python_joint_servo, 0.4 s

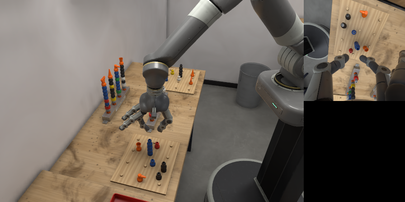R joints -5 36 -1 101 -13 47 3, 629 37 156, 4 -1 -100, 98 -20 5, 30, tips 0 -28 176, 30 124 157, 0 26 178, -30 125 157. Torso joints 805. Base. Camera 708 776 840, -8 -80 -60, -99 12 -2
arm.servo_j([-0.084, 0.630, -0.018, 1.757, -0.219, 0.827, 0.054])
arm.gripper.move(0.030)
arm.move_thumb(0.000, -0.028, 0.176)
arm.move_index(0.030, 0.124, 0.157)
arm.move_middle(0.000, 0.026, 0.178)
arm.move_ring(-0.030, 0.125, 0.157)
torso.move(0.805)
base.move(0.000, 0.000, 0.000)

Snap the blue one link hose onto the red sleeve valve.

arm.servo_j([-0.175, 0.781, -0.008, 1.690, -0.201, 0.719, 0.154])
arm.move_ring(-0.030, 0.124, 0.157)
